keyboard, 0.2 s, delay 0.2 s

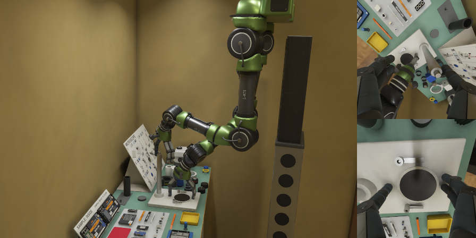R 36 776 1580, 1 100 -1, 99 -1 -14, 102, tips 0 -60 145, 12 59 147, -12 59 147. L -60 568 1559, 0 100 -1, -60 0 80, 97, tips 0 62 145, 12 -52 147, -12 -53 147. Base. Camera 1591, 1 23 97, 100 -3 0

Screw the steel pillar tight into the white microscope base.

R> z2 L> x7 thumb 0 -1 0
